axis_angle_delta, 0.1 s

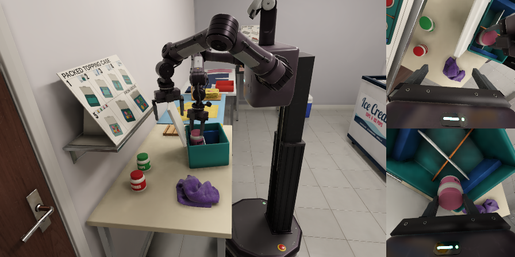R 401 6 182, 11 13 -99, -77 63 0, 57. L 521 142 341, 0 0 -100, -94 -34 0, 110. Base. Camera 397 1132 736, 2 -90 -43, -100 1 -5

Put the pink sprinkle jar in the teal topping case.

right position: -0.1 0.0 -3.7; rotation: 0.94 -0.27 0.21 0.2; gripper: 4.7
left position: -0.1 0.0 0.0; rotation: 0.91 0.41 -0.04 0.1
base: 0.0 0.0 0.0
